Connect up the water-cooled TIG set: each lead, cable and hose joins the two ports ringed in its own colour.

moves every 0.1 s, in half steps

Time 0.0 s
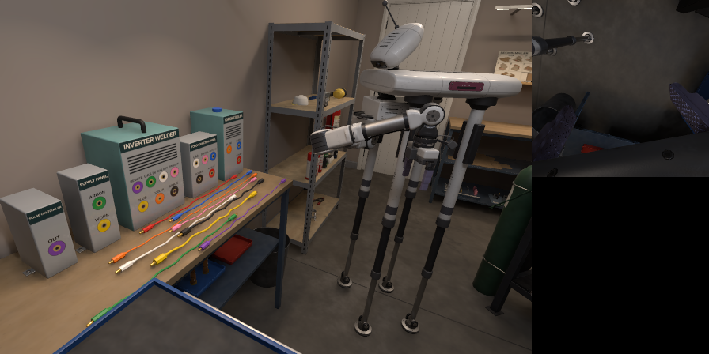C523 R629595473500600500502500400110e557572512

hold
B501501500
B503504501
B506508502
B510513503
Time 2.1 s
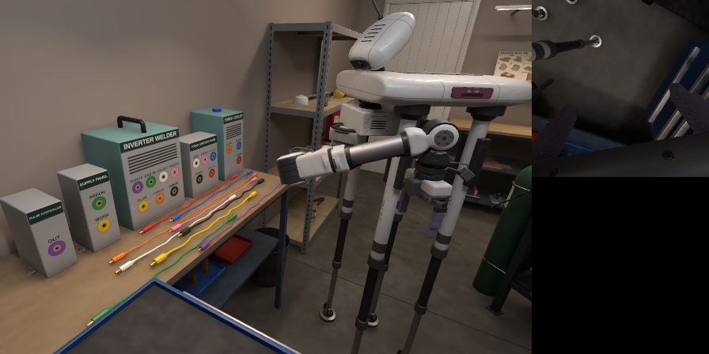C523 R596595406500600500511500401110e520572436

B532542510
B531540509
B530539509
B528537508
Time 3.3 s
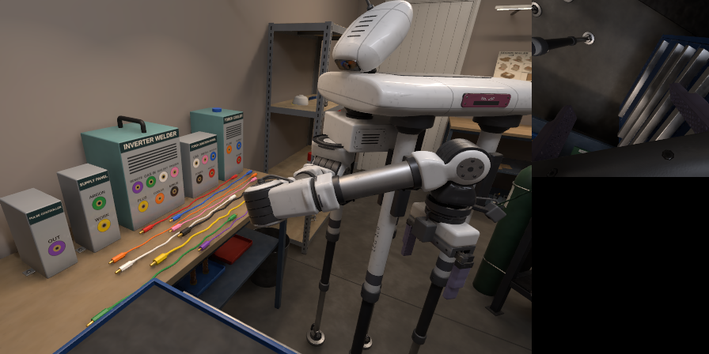C523 R578595359500600501517500402110e501572387

hold
hold
hold
hold
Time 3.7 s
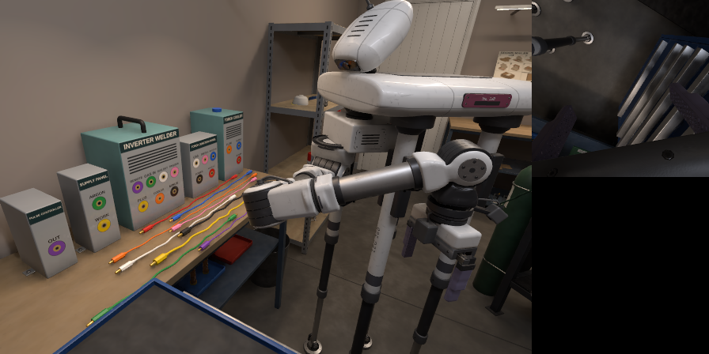C523 R578595358500600500518500402110e500572386

hold
hold
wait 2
R501496505501500498500
R501492514505500496500
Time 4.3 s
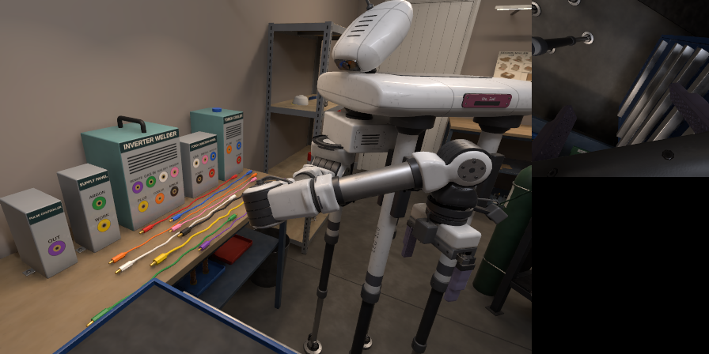C523 R578595359501600501518501402110e500572386

R501486522509502493500
R502482529511502490500
R502474536513502487500
R500468544515502486500
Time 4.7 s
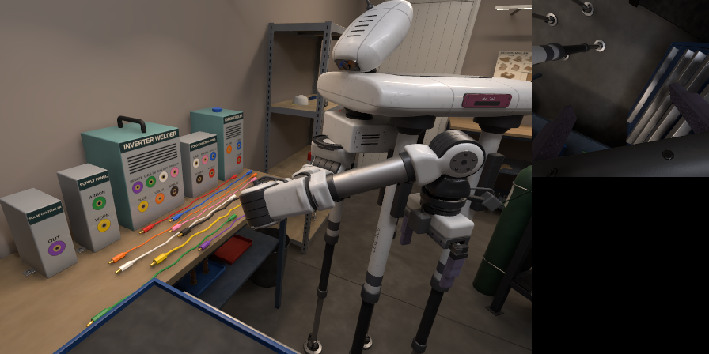C523 R578591365508599508517506402110e498573387

R497462552519502483500
R495456560522500483500e485516510
R490448568523500481500e484516511
R486442575526500480500e479516516
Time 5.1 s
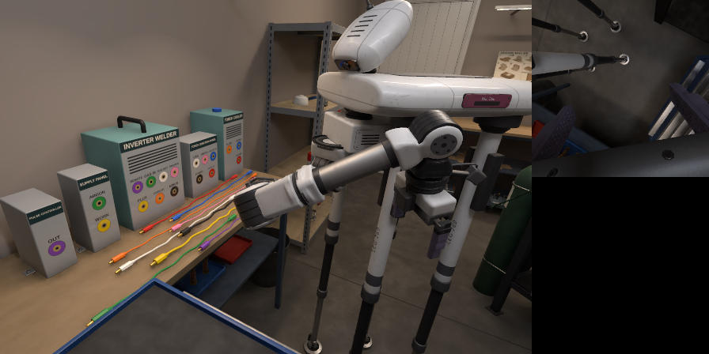C523 R577583375519596520517517403110e495576389

R479436583528498480500e477512519
R470430589530494481500e477514519
R460426595530492481500e480516518
R450424600529490482500e475520522
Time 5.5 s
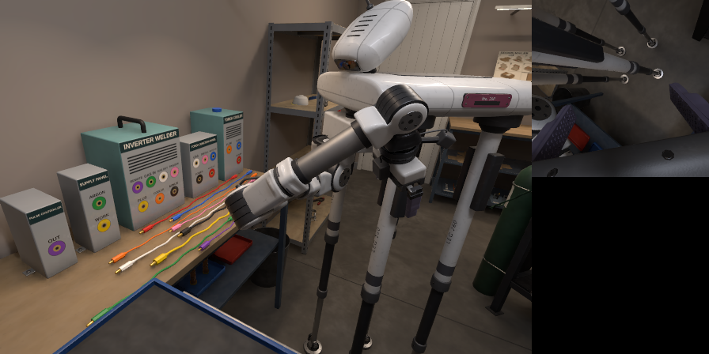C523 R571566396533585541525535409110e490578393

R437422607529488482500
R426424612530486485500e473520526
R415428615528484489500e477524523
R404434618526480492500e479524524
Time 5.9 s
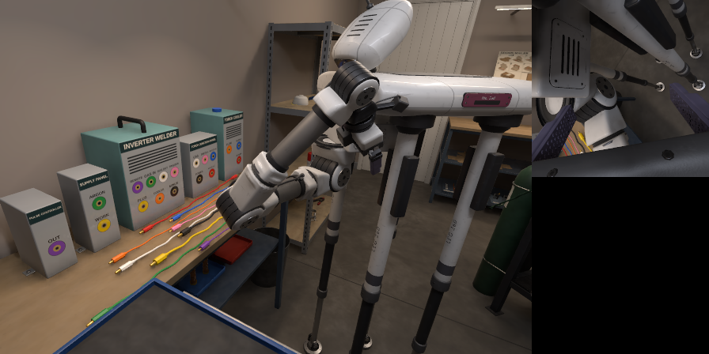C523 R556550420537571560537548421110e484582399

R394442623522474494500e481518524
R390454630515466498500e487512518
R392472638505456503500e500504500
R399492642493448508500e518486478
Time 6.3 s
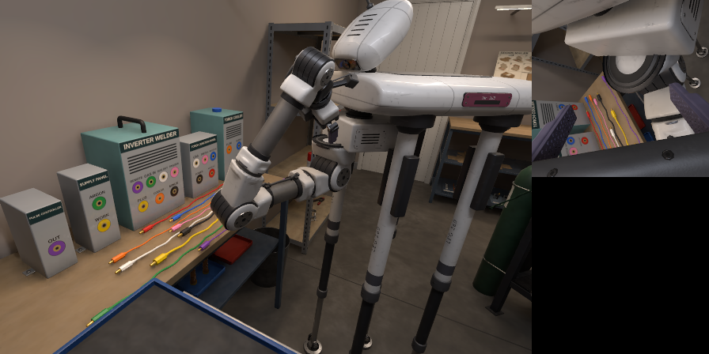C523 R536541444526563573552554434110e481585403

R413502639487450506500e528472465
R432496634489460498500e528454468
R450488635496472491500e522444478
R455488638503482488500e521442484
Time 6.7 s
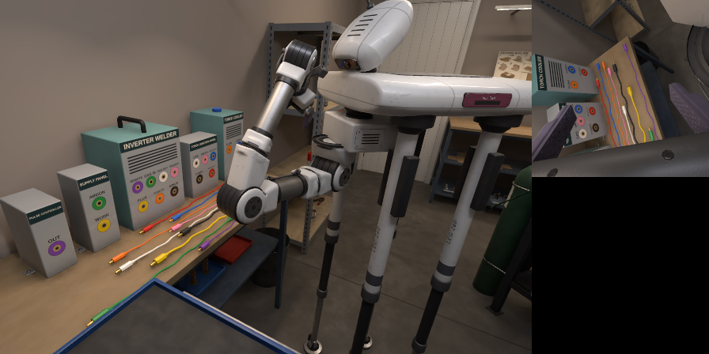C523 R518540477502570571572549450110e486576398

R450494635506484485500e520442491
R442506629506482485500e517446494
R437518618507482488500e519448495
R429528607506482490500e518450497
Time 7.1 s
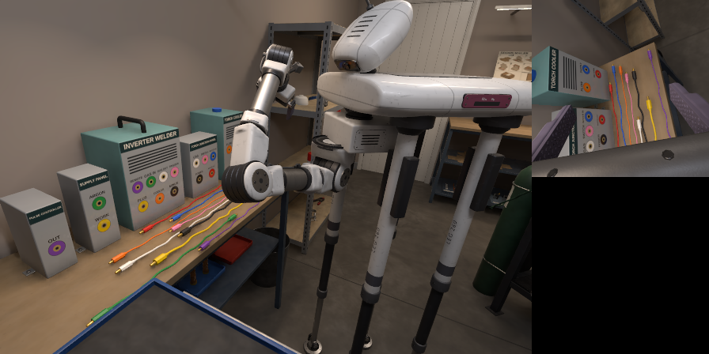C523 R506541504501568574582542460110e490564397

R424538592506480494500e516458496
R421546579505480496500e518460497
R422552565505482499500e521462496
R424552553504482500500e521462496
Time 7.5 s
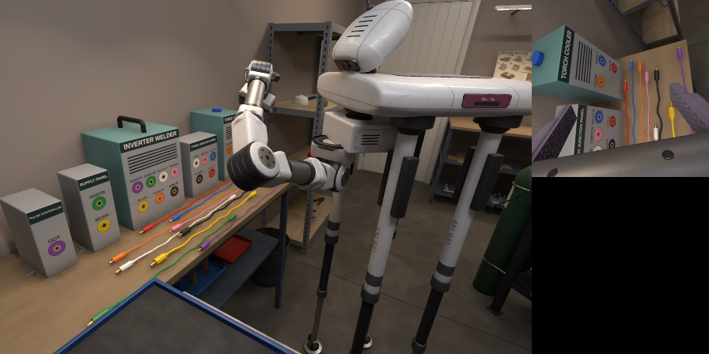C523 R490551522493566575587540472110e493554397

R428554539504484500500e520466498
R433554527502484501500e517470499
R436552518502486501500e517472499
R442548512502488501500e516474500
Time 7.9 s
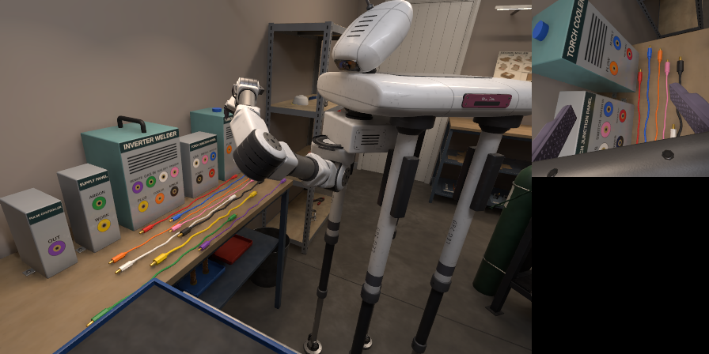C523 R476562529485565575589541482110e496548397

R449544507501488503500e514476499
R457538502501490503500e513478501
R466532498501492503500e513484498
R473524495501494503500e510488499
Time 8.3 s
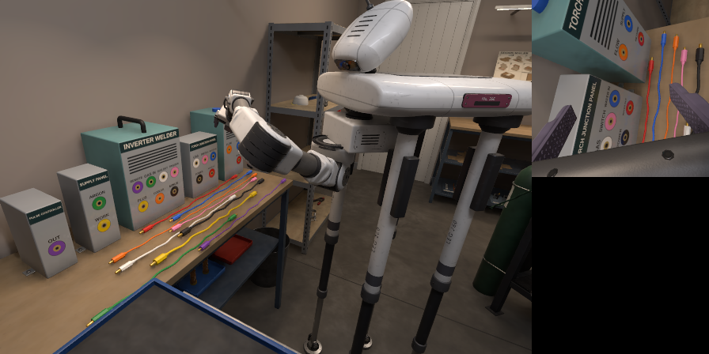C523 R466571529479564574590543489110e498544397

R480518498e505492499
R488512497
R494506499500498500500
hold
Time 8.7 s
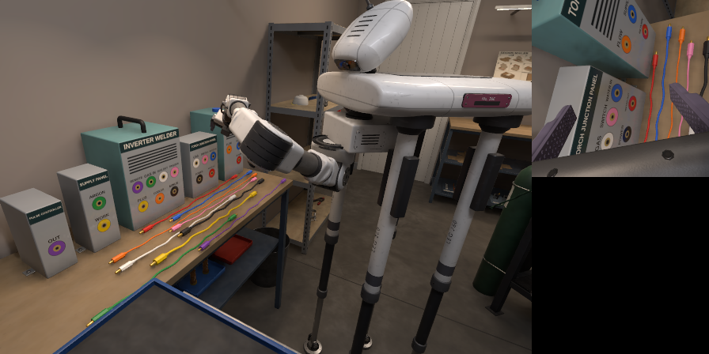C523 R463574529477564574590543490110e499543397

hold
R502512508499500502460e487510506
R502530520499500502460e470526512
R503554534498500499460e446546524
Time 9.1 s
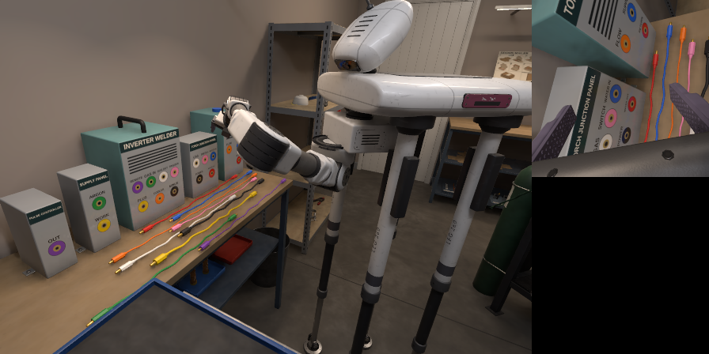C523 R464577531476564573589544490110e496545399

R505570547e432558536
R510580554497500501460e439538548
R515582558496500502460
R521580559496500502460
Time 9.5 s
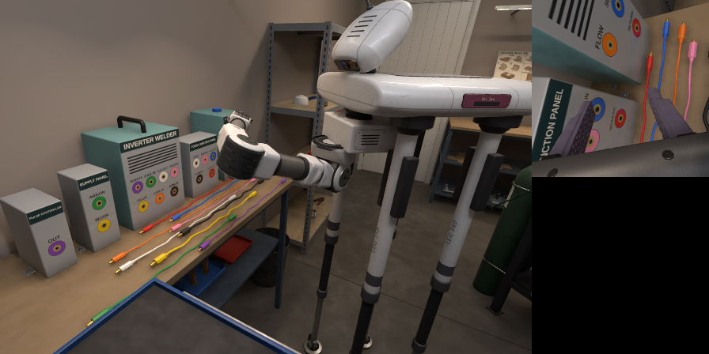C523 R465591540477565573589544489063e484553408

R523578560497502501470
R525578559496502500500
R523576560496500500500
R507574562495500501500
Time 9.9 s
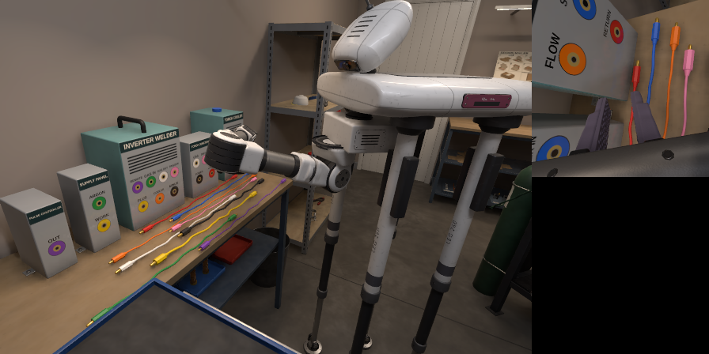C523 R470608553477567571589544487025e473557424

R489566558495500501500
R479546543
R476526525497500501500
R484510511
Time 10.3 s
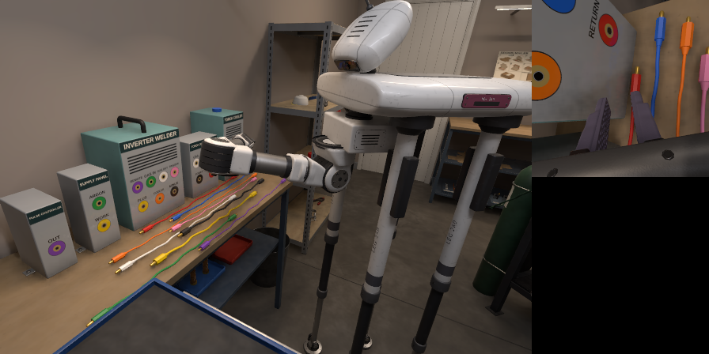C523 R467620565477569569589544486025e467563435

hold
R498498499
hold
R500500500
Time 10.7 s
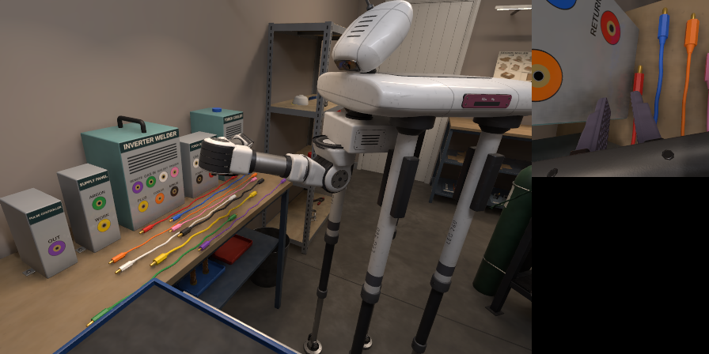C523 R466620565477569569589544486025e467563436

R502508508503502499500
R506518517504502498500
R509528528508502495500
R512536535510502494500
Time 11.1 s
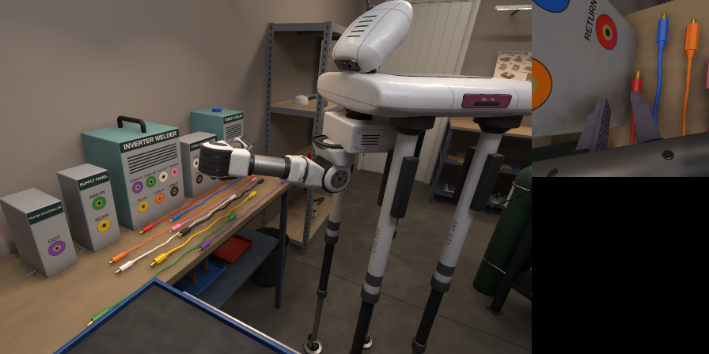C523 R467623568478568570589543486025e465568438

R510540529508502495500
R507538520505500496500
R504532509
R501524503
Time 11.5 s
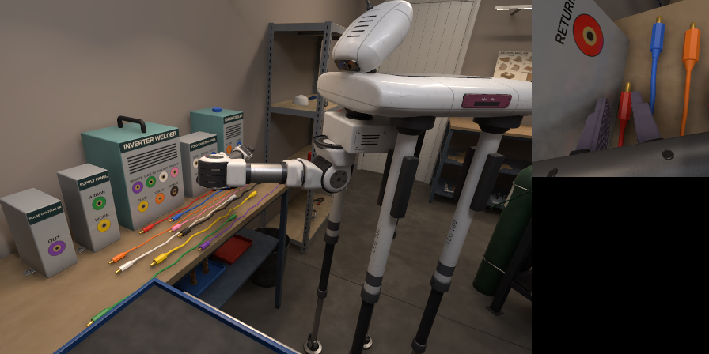C523 R469632573481565574590541487025e464578441

R500514500
hold
R502504501499496490500
R504504500498490480500
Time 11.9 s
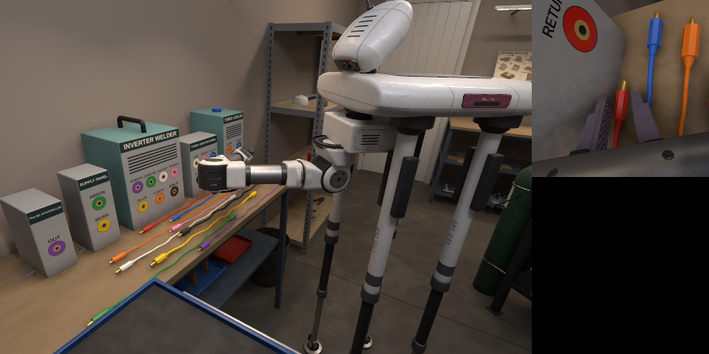C523 R469634573481565574591540487025e464580441

R506504501497486473500e499496506
R506504501500486469500
R506508501498484468500
R506510501498484468500
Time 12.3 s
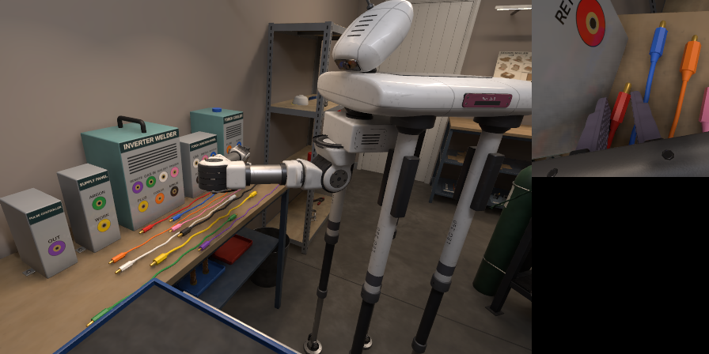C523 R470635573489570571598518498025e463580442

R507506504501486470500
R506506501501488475500
R503504499501494487500
R500502500500498496500
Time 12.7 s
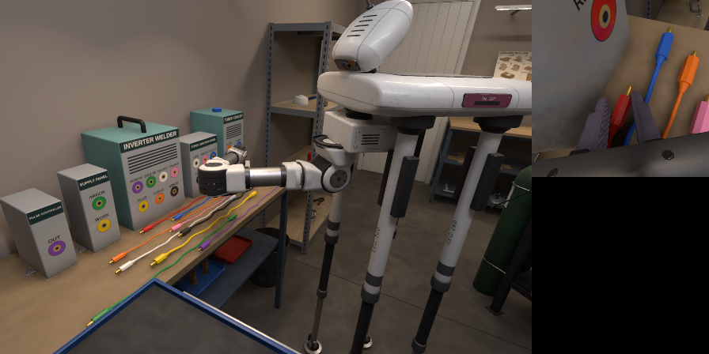C523 R471636574495571570600501506025e463584442

hold
hold
hold
hold
R502500501500500500490
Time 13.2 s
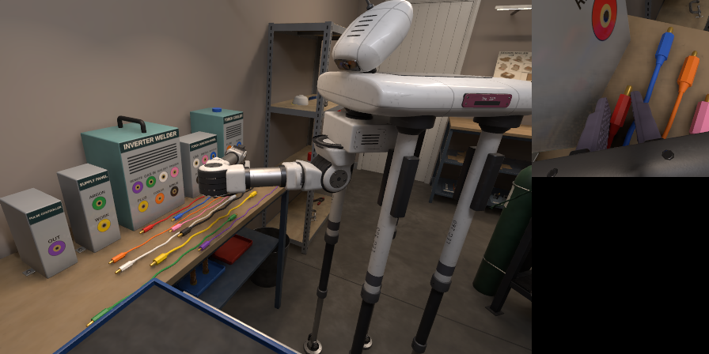C523 R471636574495571570600501506025e463584442

R502500501500500500490
R499500502500500500490
hold
R500500500
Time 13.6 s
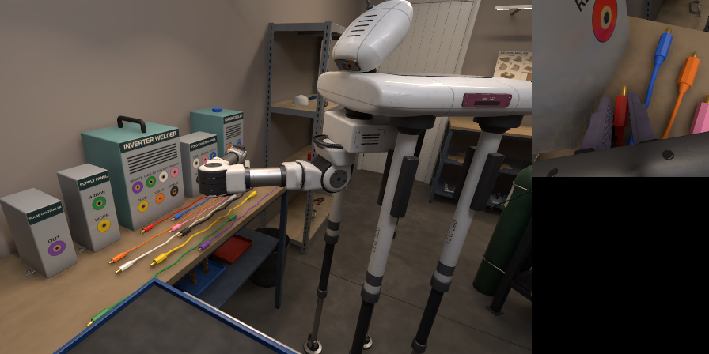C523 R471635574495571571600501506017e463584442

R500502500500500500483
R500502500
R500502500
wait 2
R500502500500500500510
R500502500500500500506
hold
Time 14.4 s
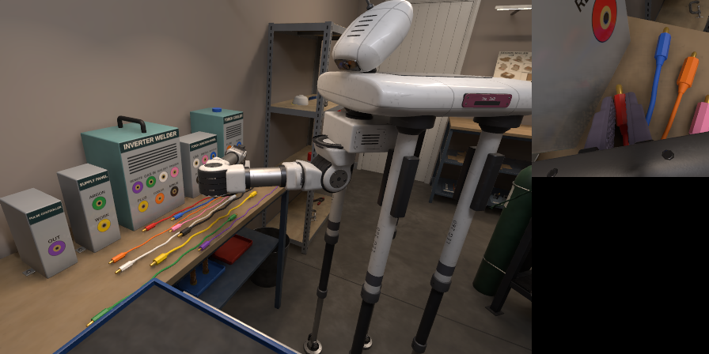C523 R471635574495571571600501506014e463584442

hold
hold
hold
hold
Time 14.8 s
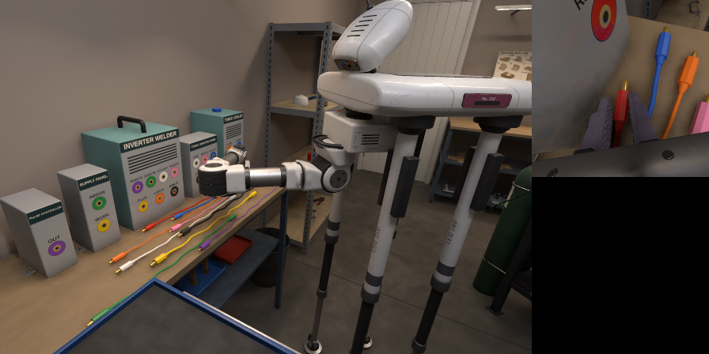C523 R471636574495571571600501506020e463584442

hold
hold
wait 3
R500500496
R501500491
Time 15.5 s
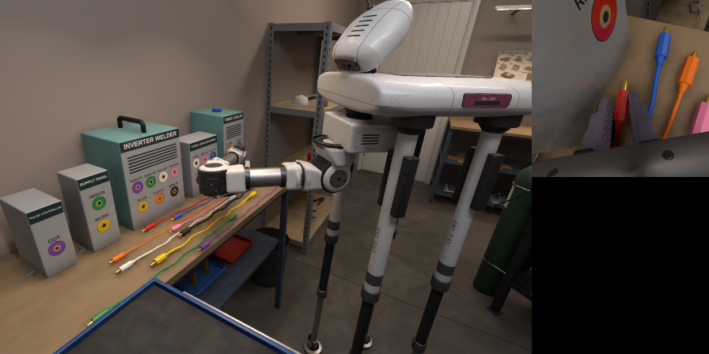C523 R471636574495571571600501506020e463584442

R501500491
hold
hold
hold
R500500500500500500490
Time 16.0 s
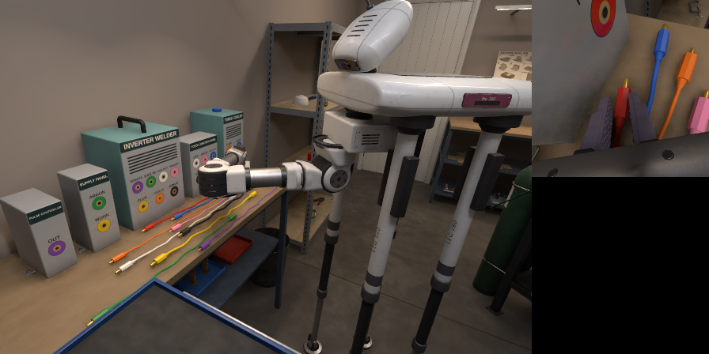C523 R471636572495571571600501506020e464584441

R500500500500500500490
R500500500500500500490
hold
R500500500500500500492
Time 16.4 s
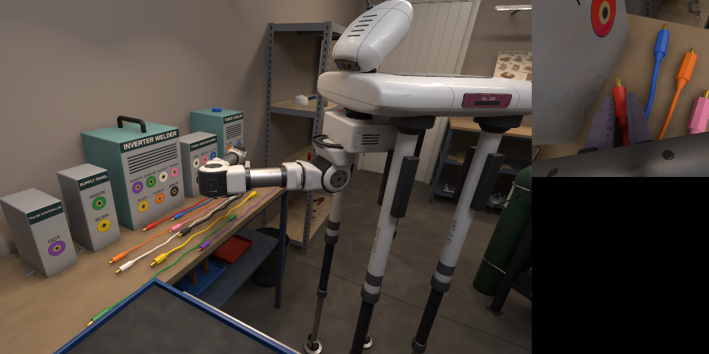C523 R471635572495571571600501506015e464584441

R500500500500500500493
R500500500500500500493
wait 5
R503482499
R507462500498500499500
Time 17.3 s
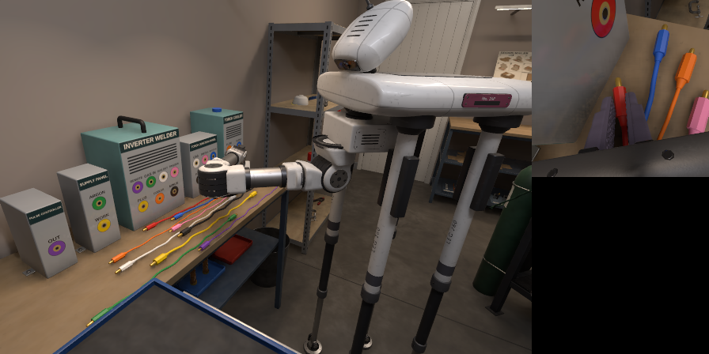C523 R471635572495571571600501506014e464583441

R516434507
R525416517496504500500e499438525
R531404526494506499500e500428535
R534400529494506499500
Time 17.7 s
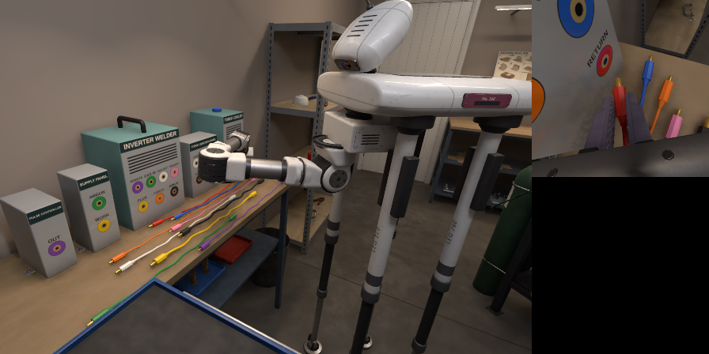C523 R475620575496572569600500505014e464571445

R535400530493506500500
R534400529493506500500
R535400530496506500500
R533400531496506500500
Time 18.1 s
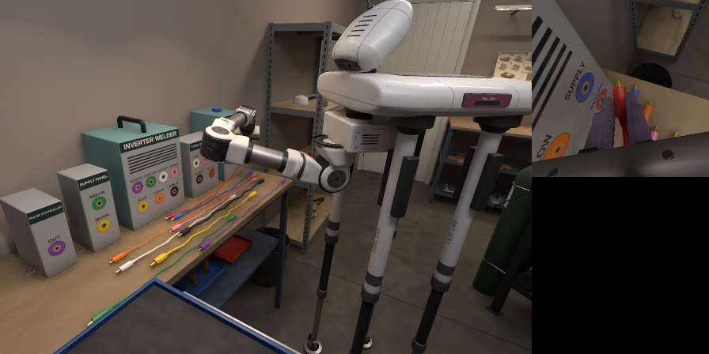C523 R483599581499576565600500500014e465559454

R533400531493506500500
R534400532493506500500
R535400530495506501500e513476561
R534400529495506501500e513486568
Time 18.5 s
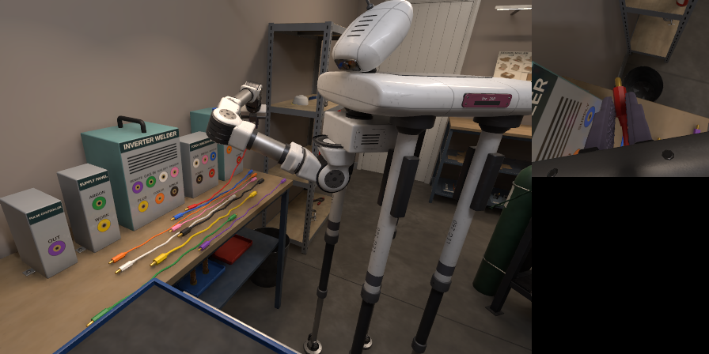C523 R490577588502579562600500496014e468549466

R531404530494506499500e514490574
R530412527494504499500e520482568
R521448519497494501500e515490549
R510488511499484502500e506502525
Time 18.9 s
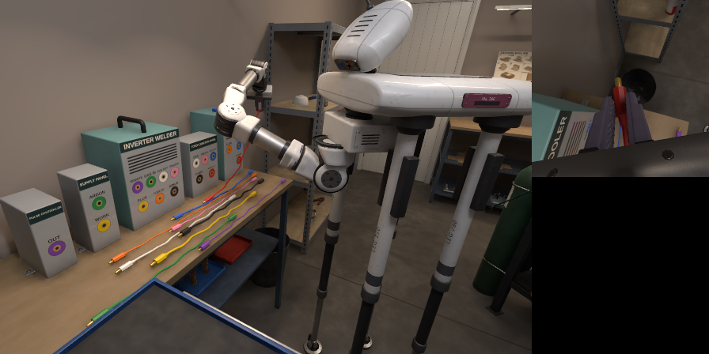C523 R498557594503581558600500495014e472547480

R497534501502474501500e494512499
R488566493504466500500e488512477
R484582488506462501500e489510468
R483584485506462501500e492508474
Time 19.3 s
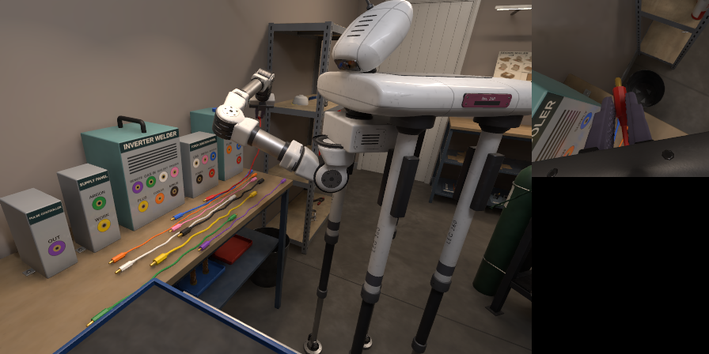C523 R496569593489580559598500518014e470549477

R483584485506462501500e494506483
R484584484506462501500e496504491
R485584482503462502500e498504499
R483582481503460502500
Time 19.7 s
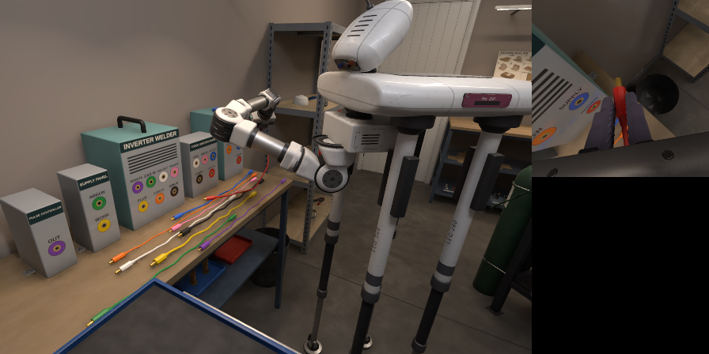C523 R492587589472577557590500544014e469550474

R483580478505460503500
R484580476504462505500
R484580476504462505500
R483580478502460504500
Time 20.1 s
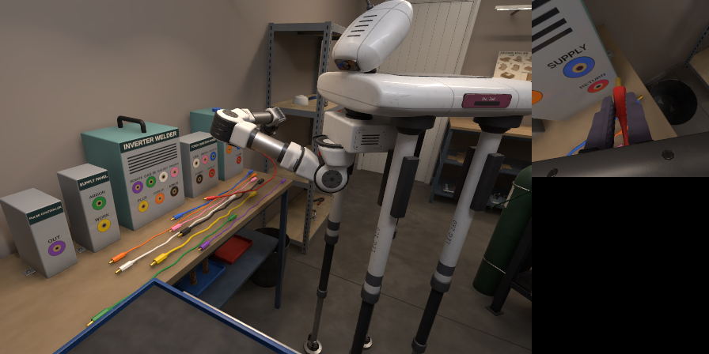C523 R489604585454574550574500568014e469552478

R481576482502462504500
R479568485502464504500
R476546493502468504500
R475526499502474504500
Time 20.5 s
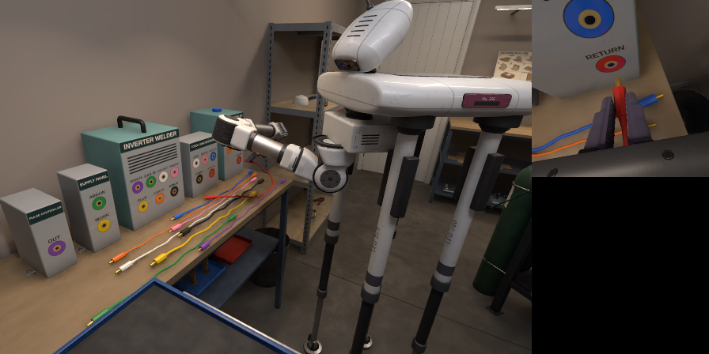C523 R484618582441571537553500585014e469558485

R486510501501484503500
hold
hold
R500500500
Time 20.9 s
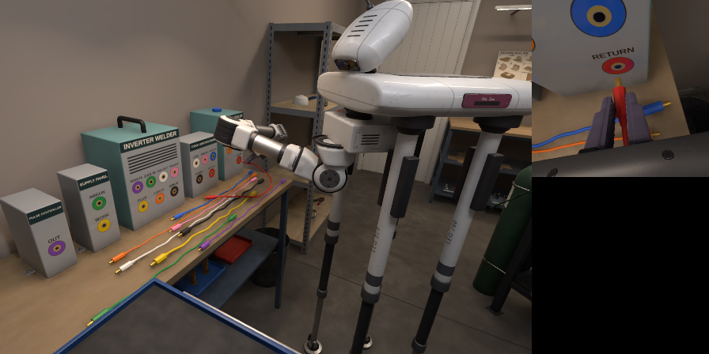C523 R482619582437570533547500588014e470558488

R499500502
R491498507
R486496512
R484496511
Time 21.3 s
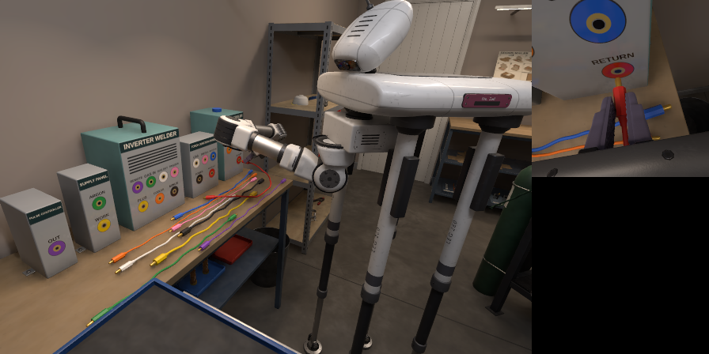C523 R480619583437571533547501588014e470559488

R487498511
R488500509
R489500507
hold
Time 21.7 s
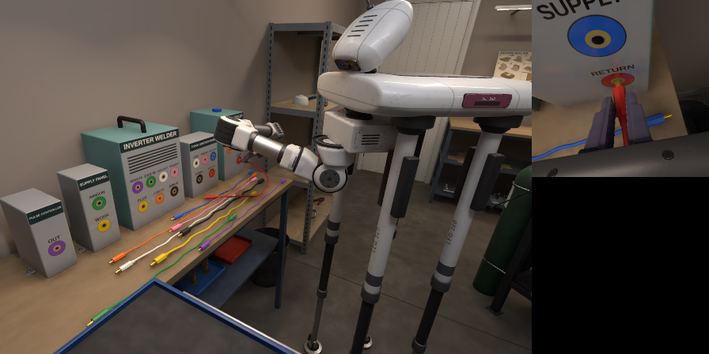C523 R478619585438571533547501588014e470559488

hold
hold
R487500506
R482500510
R479500511
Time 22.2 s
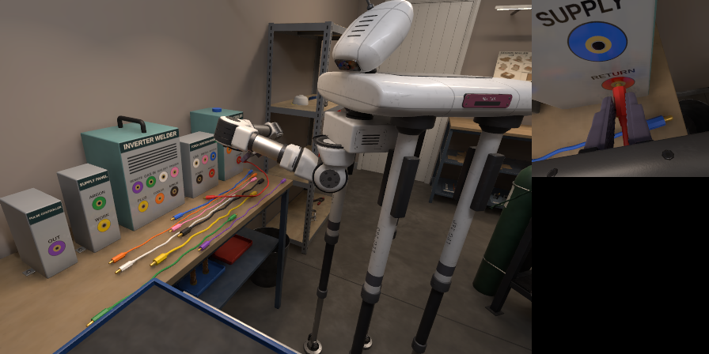C523 R477619586438571533547501588014e470559488

R476500513
R470500515
R468502518
hold
